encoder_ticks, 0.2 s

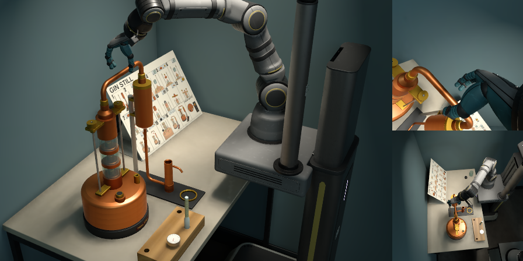R joints -29 14 28 70 -38 78 54, 414 311 1228, -1 -6 -100, 100 2 -1, 50, tips 13 8 105, 18 71 106, 3 71 105. Torso joints 576. Base. Camera -402 1390 1841, 40 -75 -53, -88 -47 0
1720,2211,2367,2840,1615,2941,2665,50,13,8,105,18,71,106,3,71,105,576,0,0,2048

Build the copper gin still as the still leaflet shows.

1769,2153,2361,2860,1671,2926,2587,58,13,4,104,18,74,105,4,75,105,576,0,0,2048
